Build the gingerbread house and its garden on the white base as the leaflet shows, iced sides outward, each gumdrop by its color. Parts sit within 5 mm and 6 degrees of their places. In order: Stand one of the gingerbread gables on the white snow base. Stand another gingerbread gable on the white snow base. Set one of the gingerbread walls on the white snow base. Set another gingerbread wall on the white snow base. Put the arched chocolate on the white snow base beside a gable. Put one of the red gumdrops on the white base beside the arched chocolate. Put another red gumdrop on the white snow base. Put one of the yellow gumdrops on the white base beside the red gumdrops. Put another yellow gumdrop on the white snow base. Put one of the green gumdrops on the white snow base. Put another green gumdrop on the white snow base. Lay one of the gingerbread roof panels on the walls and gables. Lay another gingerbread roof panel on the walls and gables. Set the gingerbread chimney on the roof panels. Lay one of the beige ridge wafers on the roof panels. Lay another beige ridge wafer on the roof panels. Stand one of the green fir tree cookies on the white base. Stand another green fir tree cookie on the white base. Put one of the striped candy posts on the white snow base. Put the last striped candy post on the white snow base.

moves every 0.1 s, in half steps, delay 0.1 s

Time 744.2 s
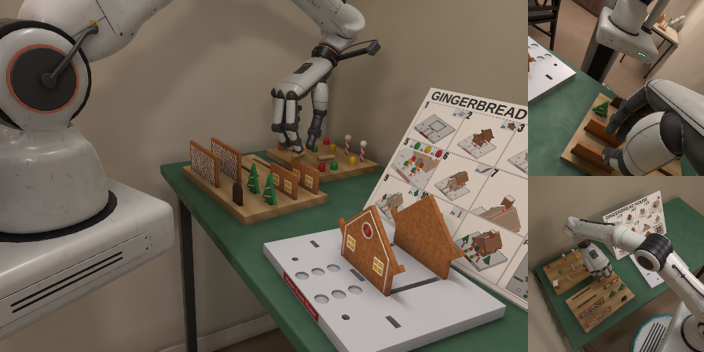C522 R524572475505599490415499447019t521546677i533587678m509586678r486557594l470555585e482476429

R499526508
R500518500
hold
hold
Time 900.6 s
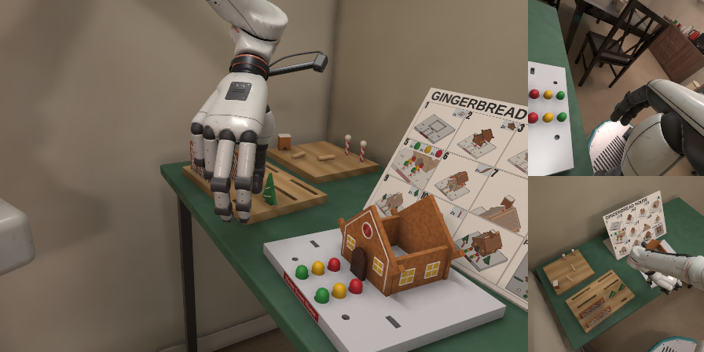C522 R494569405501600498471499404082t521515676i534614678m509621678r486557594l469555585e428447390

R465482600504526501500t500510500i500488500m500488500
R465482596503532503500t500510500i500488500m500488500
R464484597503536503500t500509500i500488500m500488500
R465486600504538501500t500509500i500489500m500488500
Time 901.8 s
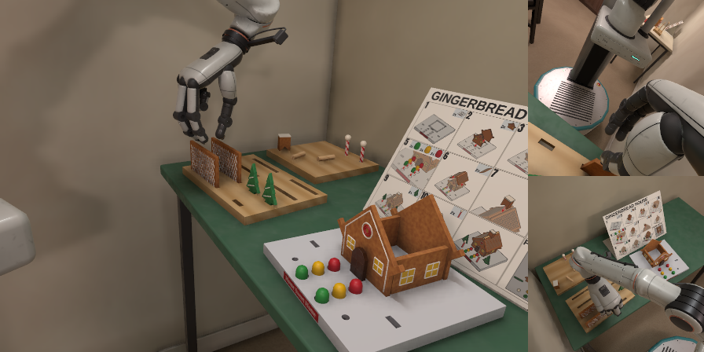C522 R470563471500600499416499446024t521542676i534586677m509587677r486557593l470556584e433470417

R474518569i500501501r500500501l500500501
R480522554i500499500m500499500
R486526537t500502500i500500499m501500500
R493526519t500501500m501500500
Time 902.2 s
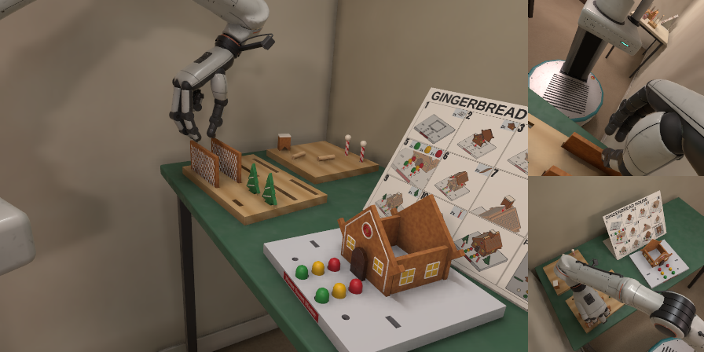C522 R465568484500600499416500446020t521545676i533586678m509586678r486557594l470555585e432479425

R500522506m500501500
R502512501m499500500
hold
hold
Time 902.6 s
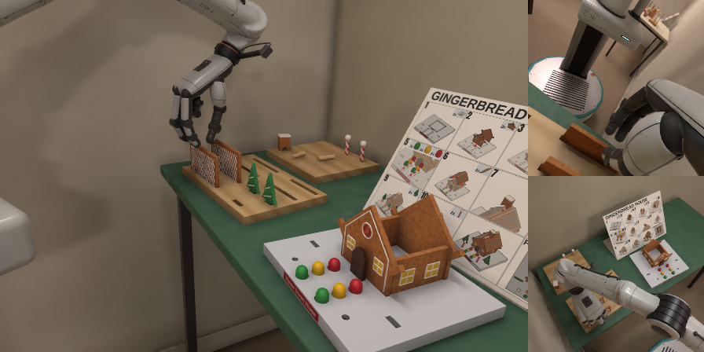C522 R465571485500600500416500446020t521546676i534587678m509587678r486557594l470555585e432481426

hold
hold
R501518496
R502536494
R502540494
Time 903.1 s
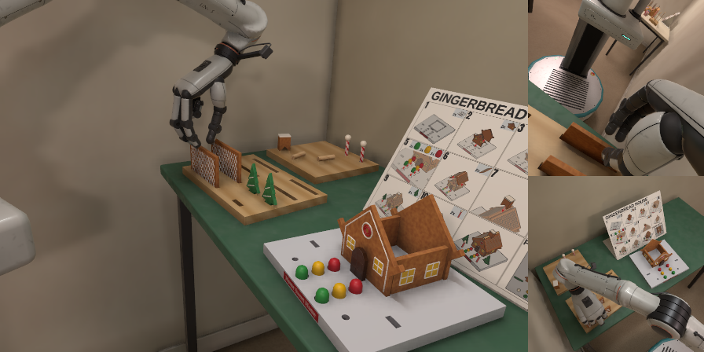C522 R465574485500600500416500446020t521546676i534587678m509587678r486557594l470555585e433482426

R501530496
R501520498
R501512498
hold
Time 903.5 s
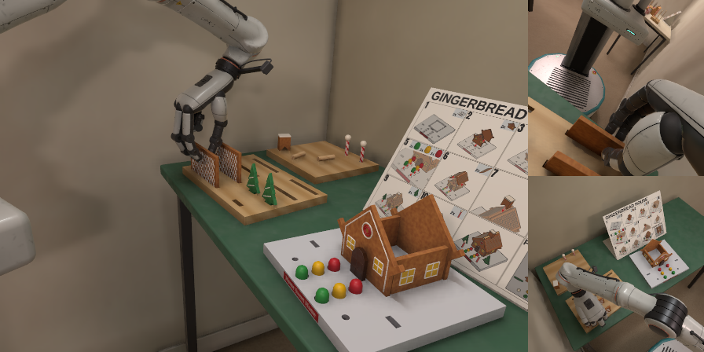C522 R466581484500600500416500446020t521546676i534587678m509587678r486557594l470555585e434485427

hold
hold
Rt500504500i500496500m500495500
hold
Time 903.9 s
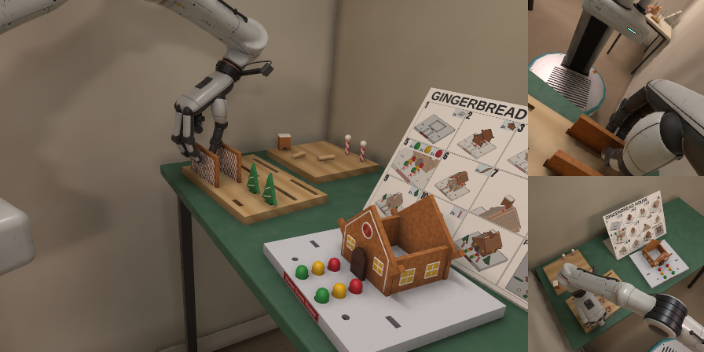C522 R466581484500600500416500446018t522547676i534586678m509586678r486557594l470555585e434485427

Rt500504500m500495500
Rt500504500i500496500m500495500
Rt500504500m500495500
Rt500504500i500496500m500495500
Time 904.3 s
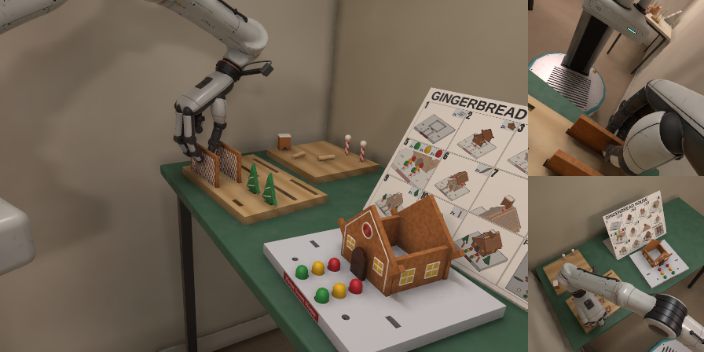C522 R466581484500600500416500446007t522552677i534581678m509579678r486557594l470555585e434485427

Rt500499500i500496500m501500500
Ri500496500m500501499
Ri500495500
Rt500509498i499499499m500495498r500500499l501500499
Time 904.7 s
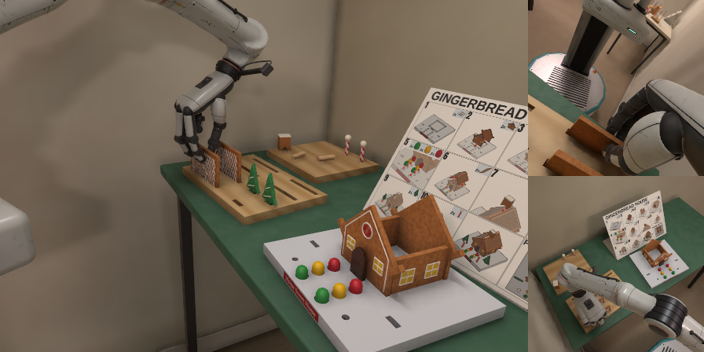C522 R466581484500600500416500446007t522550677i534577678m509579678r486557594l470555585e434485427

Rt501516496i499497498m500492498r500500496l501500496
Rt502521494i498495497m499490497
Rt502518494i498492497r500500496l501501496
Rt501517494m499490496r500500496l501501496
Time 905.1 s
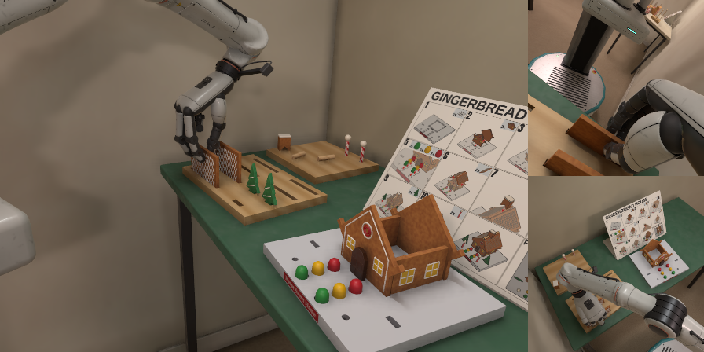C522 R466581484500600500416500446003t522554677i533578678m509577678r486557590l470556581e434485427

Rr500500496
Rr500501496l500501497
Rr500501496l500501497
R499490497
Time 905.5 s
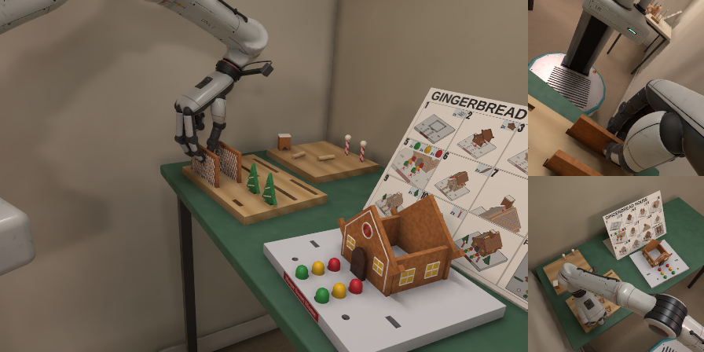C522 R466581484500600500416500446003t522553676i533578678m509577678r486557585l470557576e434485427

R499476497r499501496l500501497
R498454499
R498434499
R507418503503500497500m499490495r500502498l500501498
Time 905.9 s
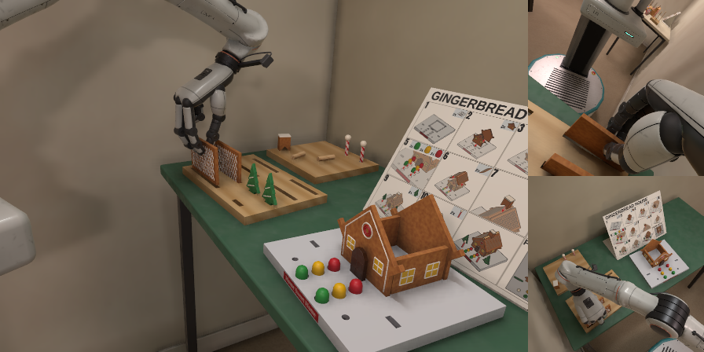C522 R466572485500600501416501446003t522553676i533578678m509577678r486558581l469558574e433481425

R518412509510498491500
R535416498510490485500
R550426474503482480500r499502499
R557444449497478480500
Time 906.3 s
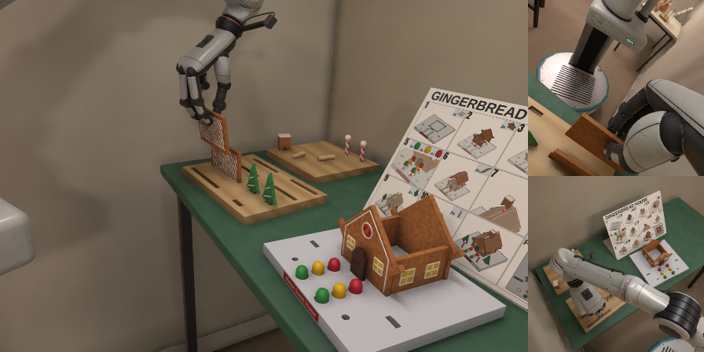C522 R474554484510599507421513440003t522553676i533578678m509577678r486560579l469559572e430471421

R558460430491476479500
R556472418485474482500
R554482413483476487500
R554488413480478490500
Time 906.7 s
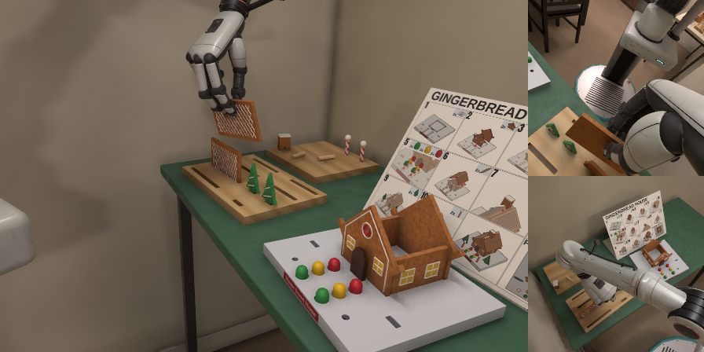C522 R487548468522598503435517426003t522553676i533578678m509577678r485561579l469559572e428462413

R558492413478478490500
R557494415478476492500
R559494415475476493500
R560492418474476495500
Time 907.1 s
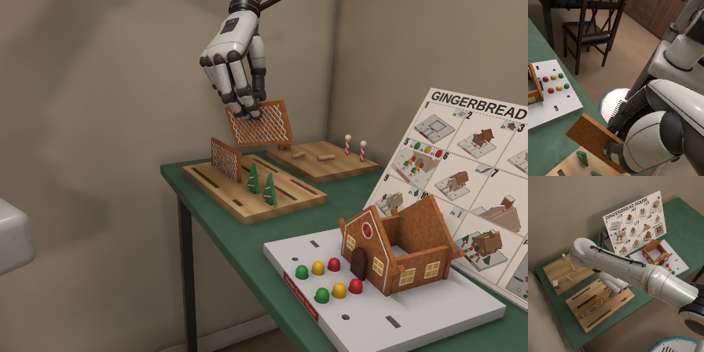C522 R498546451527596495449510414003t522553676i533578678m509577678r485561579l469559572e428459410

R562492419474476495500
R562492420474476497500
R563492421473476498500
R566492420470476500500
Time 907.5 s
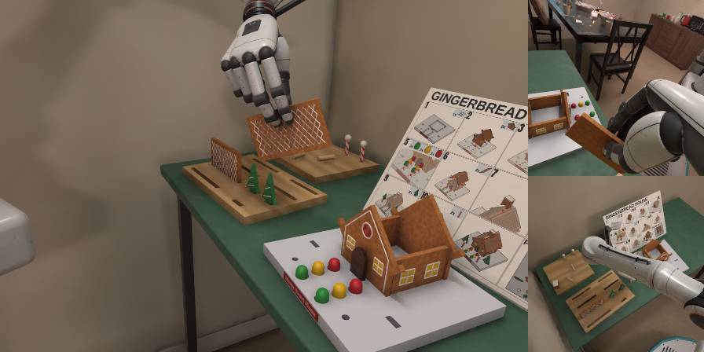C522 R515544431532593483469493405003t522553676i533578678m509577678r485561579l469559572e430457405

R565492422470474502500
R569492423468474505500
R568492425466474506500
R570496426465474508500
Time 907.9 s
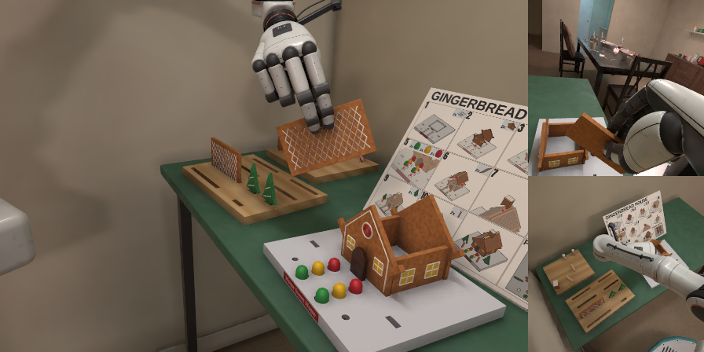C522 R530542414533589469489471405003t522553676i533578678m509577678r485561579l469559572e435459403

R571500428464476510500
R573504429464476512500
R575510430461476513500
R571522435460478515500
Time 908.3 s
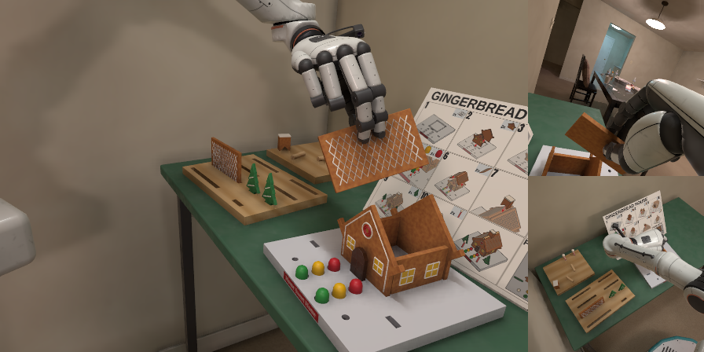C522 R546543398531582451510447416003t522553676i533578678m509577678r485561579l469559572e442464401

R565538445461478520500
R551552461468482518500
R529564479479488511500
R511564493488492504500
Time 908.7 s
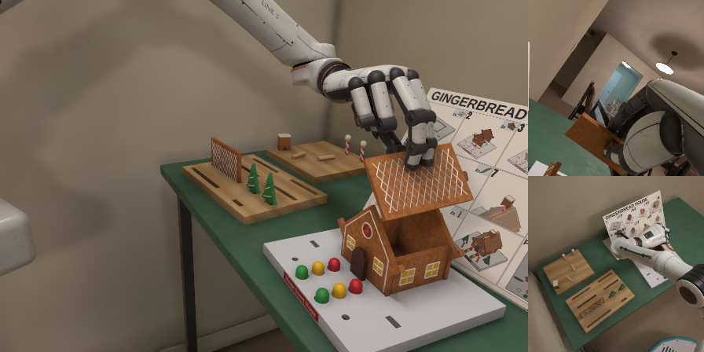C522 R557553389527573437528432432003t522553676i533578678m509577678r485561579l469559572e451476401

R501556498
R498544499t500516495i499493498m499490495
R498530499
R496518499
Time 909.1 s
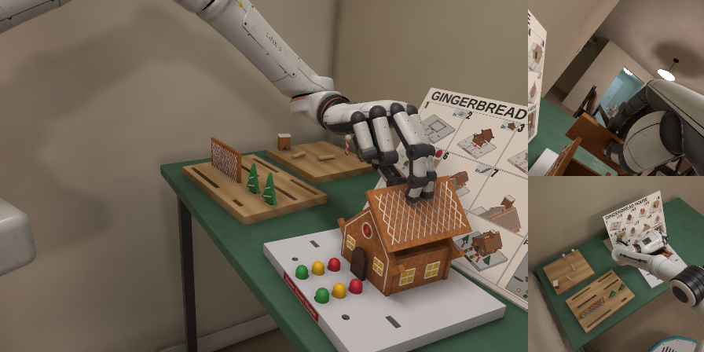C522 R558563388528571436529430435003t521553677i533578678m508576678r485561579l469559572e454482403

hold
R498500499
hold
hold
hold
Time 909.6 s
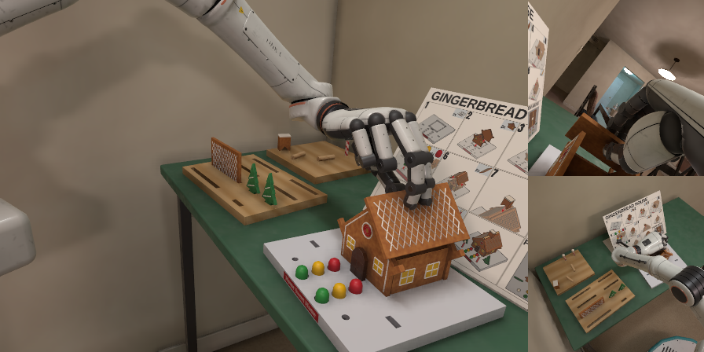C522 R558564388528572436529430434003t521553677i534578678m508576678r485561579l469559572e454482403

hold
R497498501
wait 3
R498502499496498500500
R498508499491494501500
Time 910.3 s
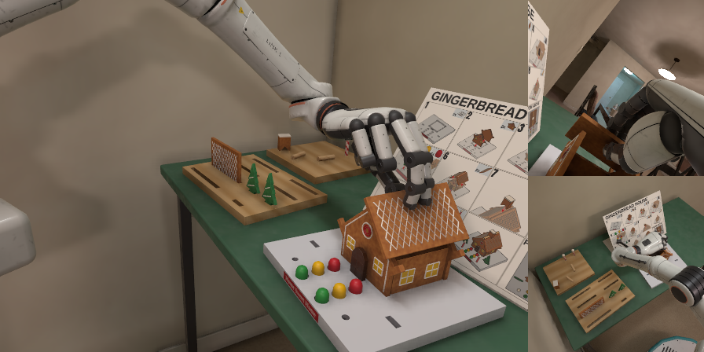C522 R558564389528572436529430434003t521553677i534578678m508576678r485561579l469559572e454482403

R496510499491496501500m500489494
R496506499496498500500
R498502499497498501500
hold
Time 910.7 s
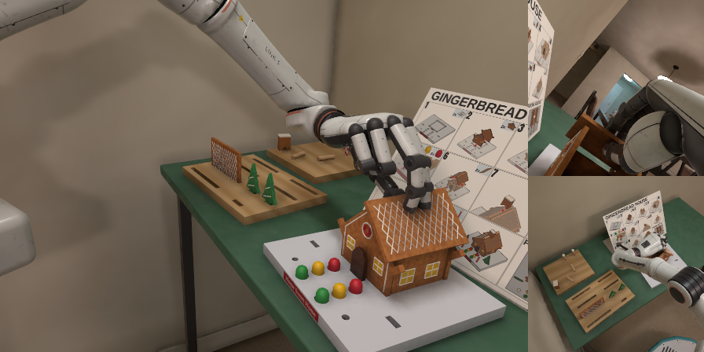C522 R558566388529568433532427439003t522553677i534578678m509576678r485561579l469559572e454484404

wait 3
R498498499
R498500499
R498502499
R498504499
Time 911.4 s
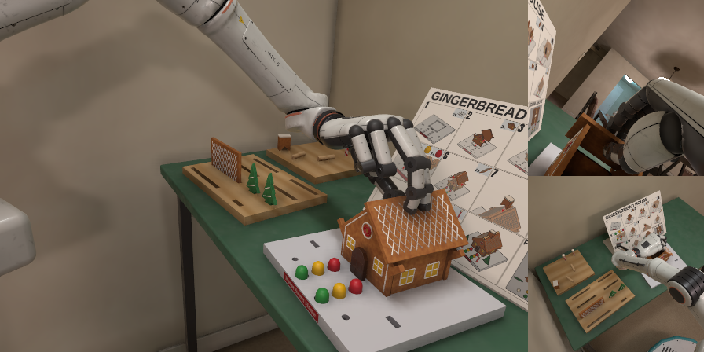C522 R558567388529568433532427440003t522553677i534578678m509576678r485561579l469559572e454484404

R498504499
R498504499
R498502499
hold
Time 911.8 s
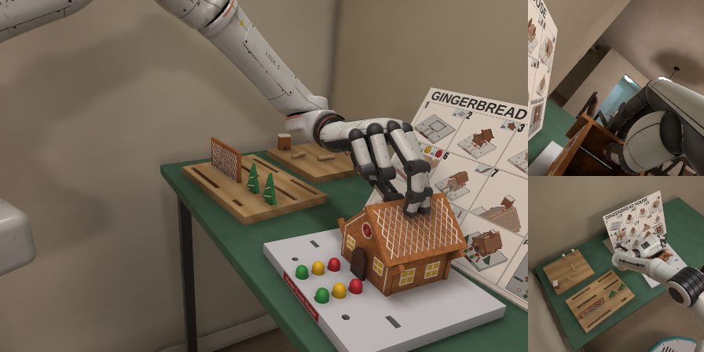C522 R558568388529568433532427440003t522553677i534578678m509576678r485561579l469559572e455485404

hold
R496500499t500508498i499496499m499495498
Rt500499500i500499500m500499500
Ri500501500m500501500
Rt500498500i500502500m500501500
Ri500502499m500502499
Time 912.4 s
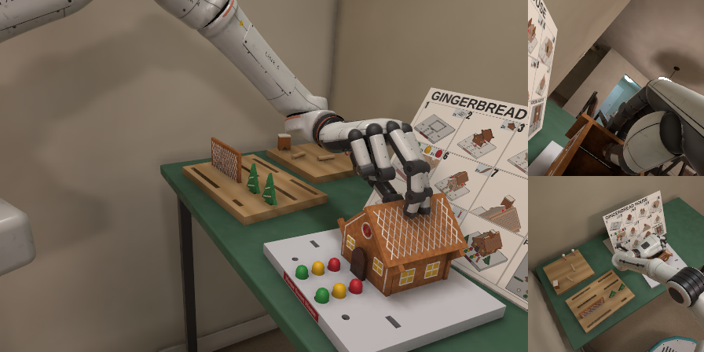C522 R558568388529568433532427440007t522551677i534580679m509578678r485561579l469559572e455485404

Rt500497500i500503500m500503500
Rt500495500i500507500m500509500r500498505l501498505
Ri500506500m500508500
Rm500505500r500498510l501497508
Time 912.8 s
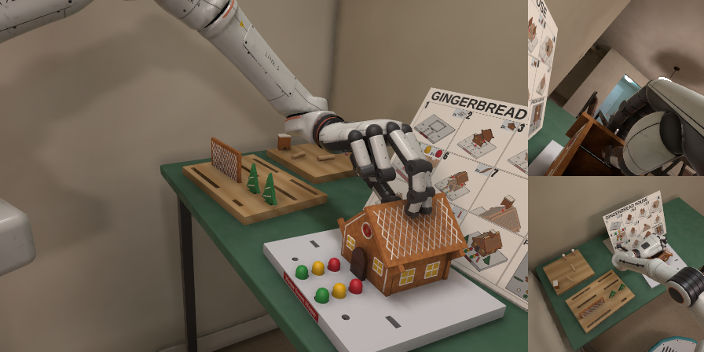C522 R558569388529568433532427440018t522547677i534586678m509586678r485559583l469558576e455485404

Ri500501500r500498507l500499505
R496490505r500500505l500500504
R492480516r500500503l501500502
R484468530504502501500r500500503l501500502
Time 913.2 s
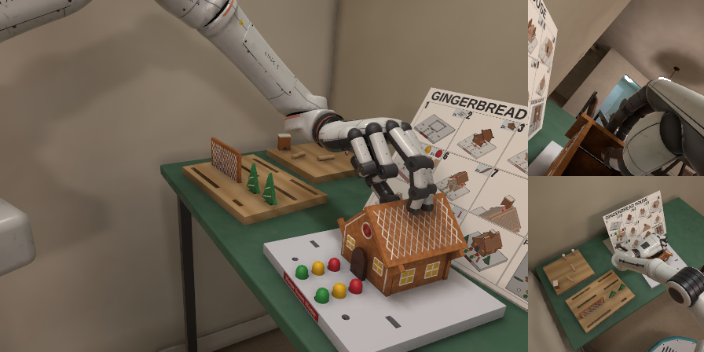C522 R557567390529568433532427440020t522546677i534587678m509587678r486558591l469556581e454484405

R476458542509504503500l501500502
R466460547516506508500r500499502l500500502
R455472545524510511500
R454486536527510514500l501499501
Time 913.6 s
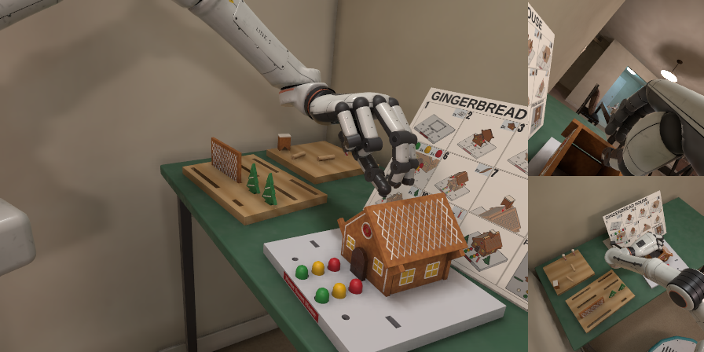C522 R550560400523577440533436430020t522546677i534587678m509587678r486557593l469556584e449477407

R461494526525510513500
R467498515519508511500
R473500509512504507500
R482500504509502505500
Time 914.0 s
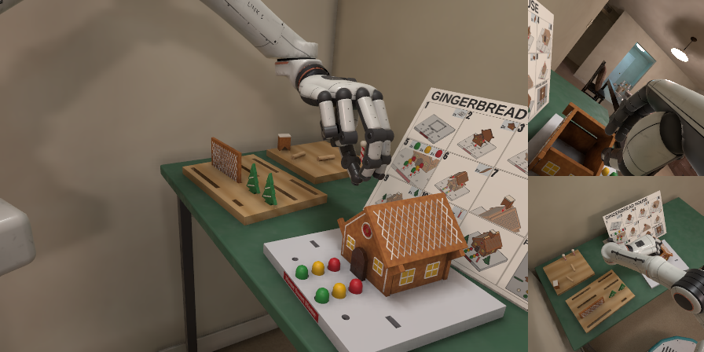C522 R542560405514586451533449420020t522546677i534587678m509587678r486557594l470555584e445472406

R491500501
hold
hold
hold
Rt499489502i501516501m500506501r500500502
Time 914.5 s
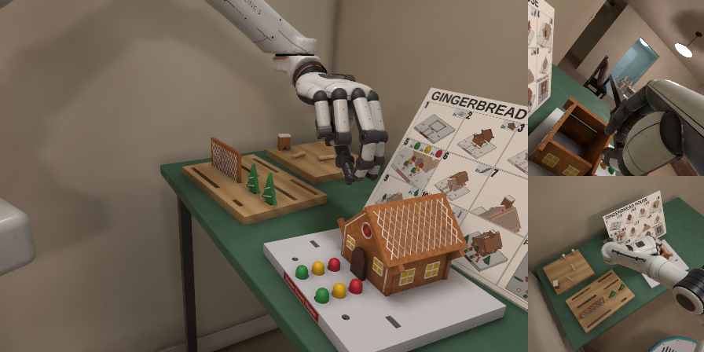C522 R541561406512587452534451419020t522546677i534587678m509587678r486557594l470555584e445471405

Rt499458502i501550497m500534501r499504521l500499506
Rt499427490i500574484m499569489r496537556l498509541
Rt498423477i498572473m497581476r492593559l491558564
Rt498445474i495550472m497561471r496614529l485615531
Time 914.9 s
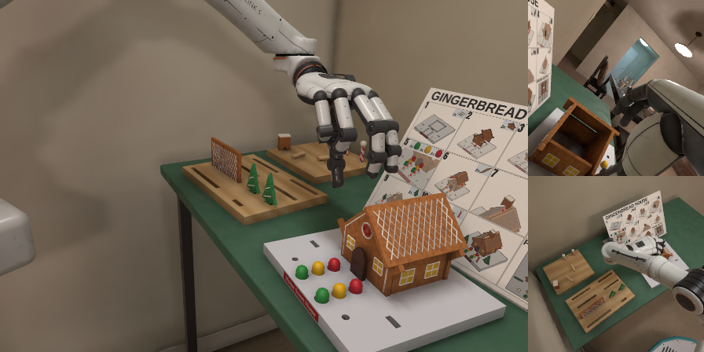C522 R541561406512587452534451419137t521476671i534660665m508653669r482593652l468566629e445471405

Rt500472480r501587495l486609494
Rt502490490m499512490l496561472
Rt502495494r502516490l501517485
Rl501507491
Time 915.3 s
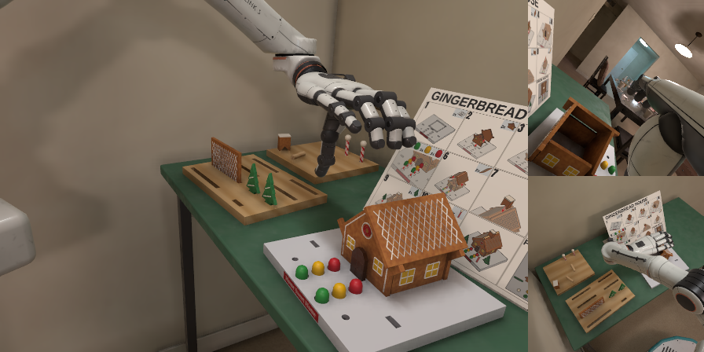C522 R541560406512587452534451419137t521448650i530684648m506685649r482681646l456674623e445471405

R498496499t500502501i500497503m500498503r500501502l502501500
R497484501504502500500t500509507i500491509m500492509r500491510l503494507
R492474504511504500500t500512511i500488512m500488512r500488512
R480470501520508503500t500512511i500488512m500487512r500487512l502492509
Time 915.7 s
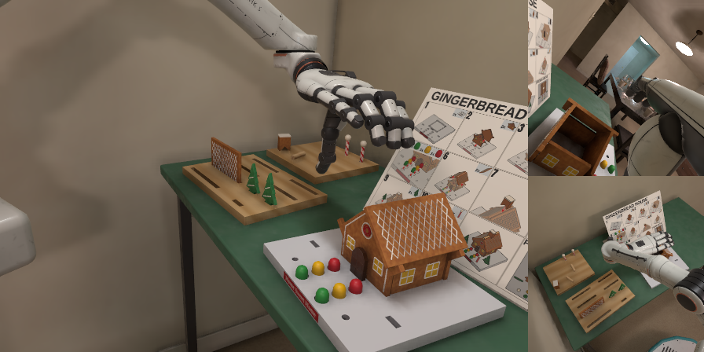C522 R540558406512589456532454417137t521455656i530677656m506678657r482677653l459671626e444469404

R465478498530512511500t500510508i500488511m500487511r500488511l502490510
R448490491536516518500t500511507i500488510m500488510r500489509l501489510
R436506489539518521500i500494504m500495504r500494504l501495505
R428516493540518524500i500495503m500496503r500496502l500497503
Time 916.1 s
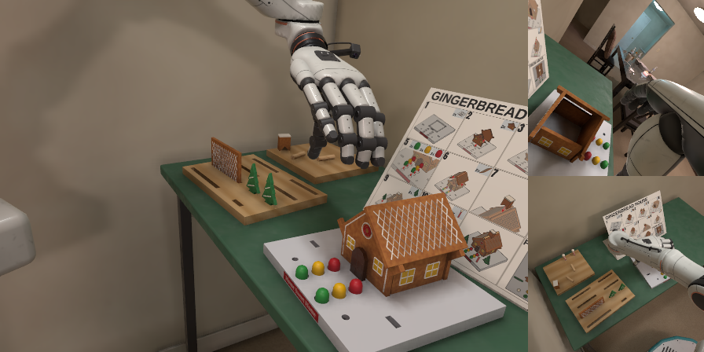C522 R529557406497598479526481405137t521469666i530663668m506663669r482663664l460660637e439458396

R423520501542520524500t500502501
R418524508542522524500t500501501r500499501
R417524516540522524500t500497500m500498501
R420522526540522524500t500500499i500496502m500497501
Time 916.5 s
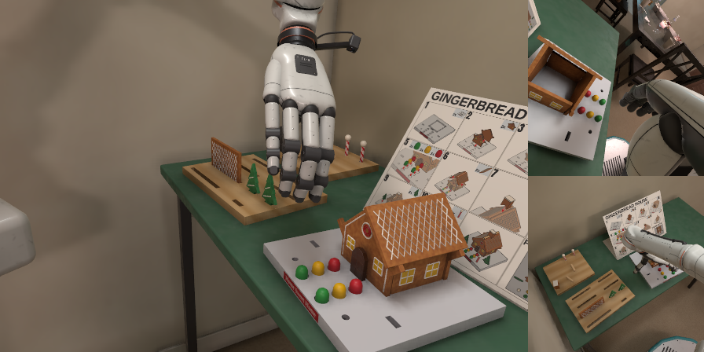C522 R511563410480597512511515402137t521471668i530661669m506662670r482662665l460659638e434450388

R422518533541524522500t500500499i500500501m500500501
R423514540539524521500t500504501m499500500
R426510545539526521500t503501501i500502499m500501500
R429506553539528521500t501501500
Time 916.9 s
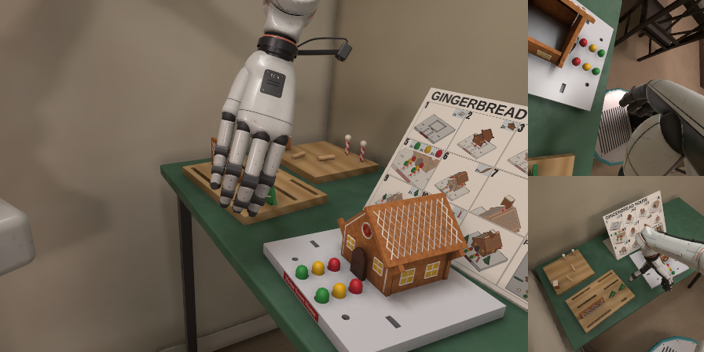C522 R494566421471585545488544411137t522473668i530661670m505661671r483662665l460659638e430446382

R432502556537528520500t499500500
R437496562537528520500t498500500
R441492566537530520500
R447486568535532520500
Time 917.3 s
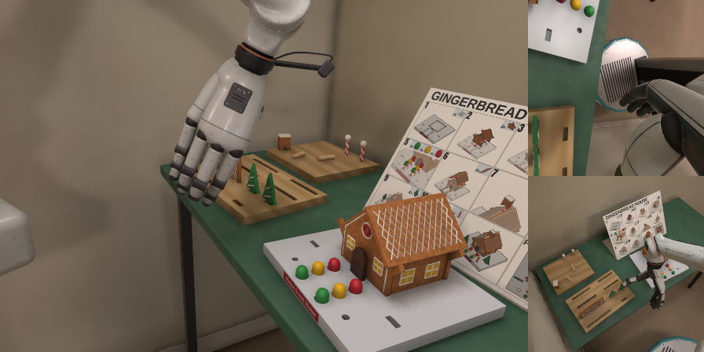C522 R481564437474564573462563432137t521473668i530661669m506661671r482662665l460659638e426443378

R452484567535532521500
R460480568533534521500
R464478568533534521500
R471476566530534522500
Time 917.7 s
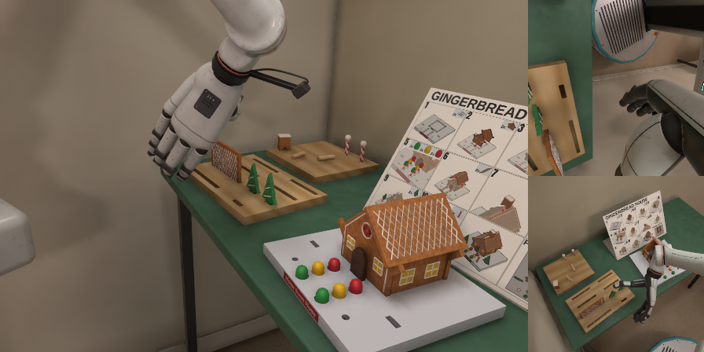C522 R472559453489540591438568462137t521473668i530661669m506661671r482662665l460659638e423441377

R477476566530534522500
R485476565528534523500
R488476560528536523500
R494480555525536524500
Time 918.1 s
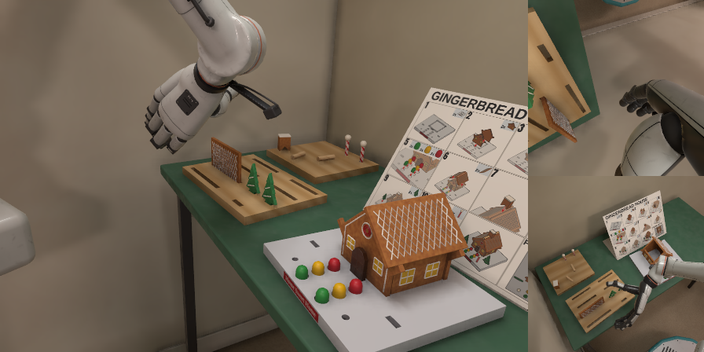C522 R471552468510520597421561496137t521473668i530661669m506661671r482662665l460659638e422441378

R500484551523536524500
R505488549523538525500
R509492546521538525500
R510500542520538527500
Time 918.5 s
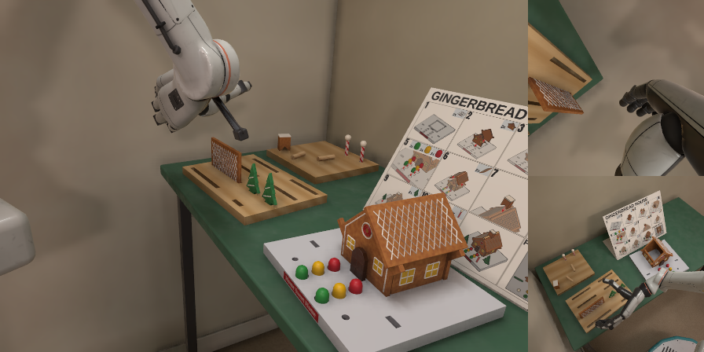C522 R474549479537509593415543529137t521473668i530661669m506661671r482662665l460659638e423442381

R512508536517538528500
R513518533516538527500
R512528532514538526500
R506542530509538527500
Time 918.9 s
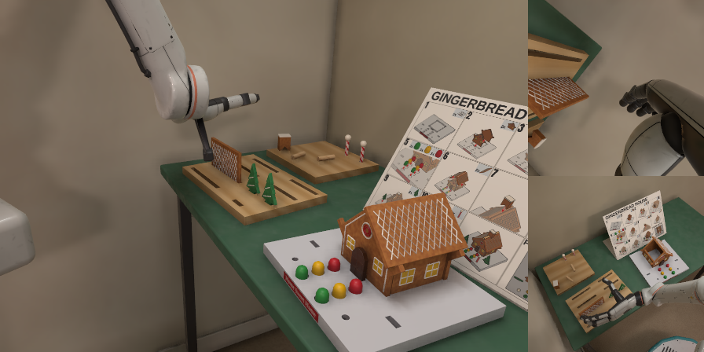C522 R479553486561509578422520559137t521473668i530661669m506661671r482662665l460659638e424445388

R501550526505536525500
R497556525504534523500
R492558522503528520500
R490552520501522515500
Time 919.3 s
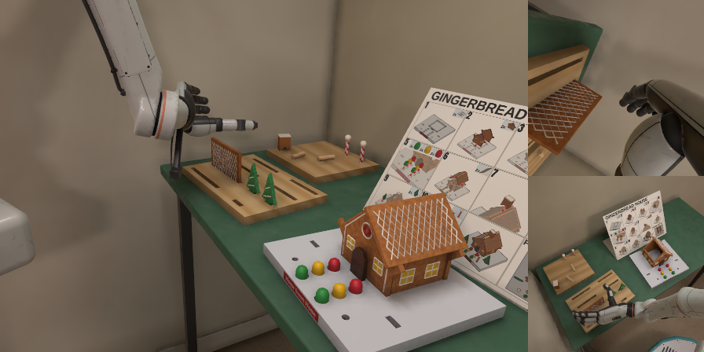C522 R480565491577519560438505578137t521473668i530661669m506661671r482662665l460659638e425450399

R492546516500518511500
R493534508500510506500
R495524502500504504500
hold
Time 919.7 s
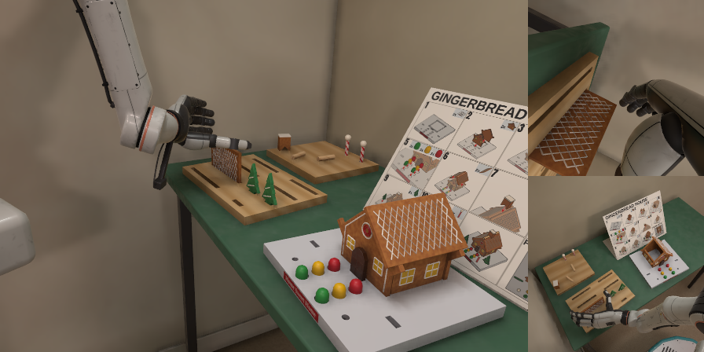C522 R480574493582524552446501584137t521473668i530661669m506661671r482662665l460659638e425455406

hold
R498500499
R498500499
hold
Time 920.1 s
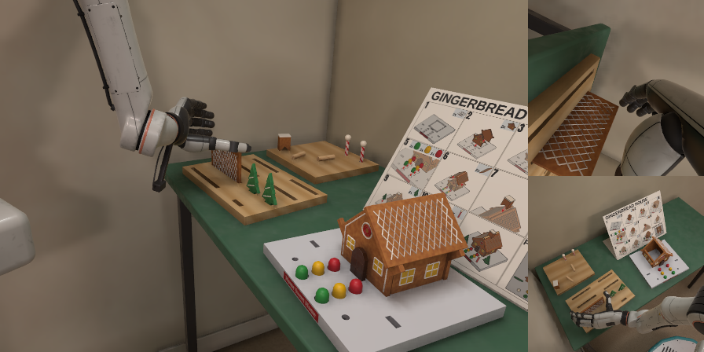C522 R480574493581524553445501584137t521473668i530661669m506661671r482662665l460659638e426455407

hold
R499522497
R500544496
R501550496
R501538498
